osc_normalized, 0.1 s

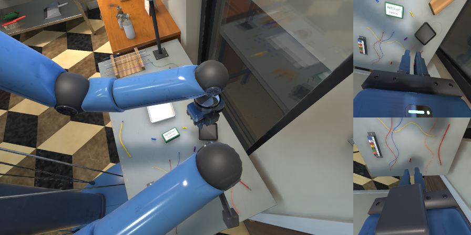R 531 -21 209, 0 0 -100, 93 37 0, 15. L 565 161 208, 0 0 -100, 94 34 0, 15. Base. Camera 471 -70 717, 2 46 -89, 99 -15 -6

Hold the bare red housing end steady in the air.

[0.000, 0.000, 0.000, 0.000, 0.000, 0.000, 0.67, 0.000, 0.000, 0.000, 0.000, 0.000, 0.000, 0.67, 0.014, 0.156, -0.092]
